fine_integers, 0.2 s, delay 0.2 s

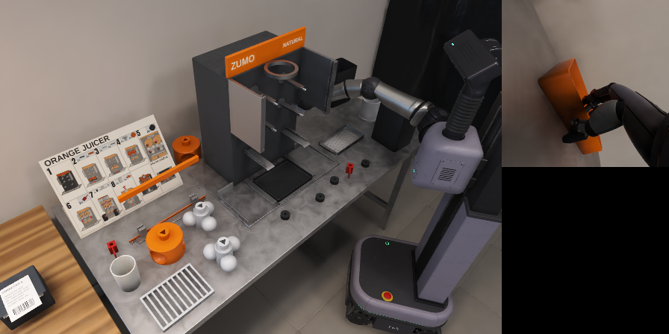R 675 -474 762, 13 -53 -83, 76 -48 43, 22, tips 13 22 104, 18 56 106, 3 56 106, -10 57 102. Base. Camera 431 1091 1775, 20 -71 -68, -96 -27 0
67526,-47435,76164,22992,11397,-1646,2193,1253,2187,10426,1805,5644,10552,298,5636,10551,-1018,5718,10219,0,0,0

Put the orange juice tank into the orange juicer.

67495,-47429,75412,22992,11395,-1626,2236,1247,2198,10426,1807,5639,10554,296,5630,10554,-1021,5712,10222,-3,-4,0
